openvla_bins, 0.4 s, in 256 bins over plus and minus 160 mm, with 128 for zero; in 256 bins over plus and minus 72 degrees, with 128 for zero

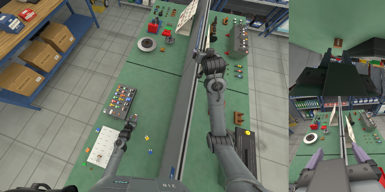R 343 -251 594, 23 -61 76, 97 17 -17, 94. L -89 191 912, 24 -45 86, -95 -29 11, 36. Base. Camera 974, 0 -36 -93

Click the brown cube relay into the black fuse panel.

128 128 128 128 128 128 255 128 129 129 128 128 128 97 128 128 128
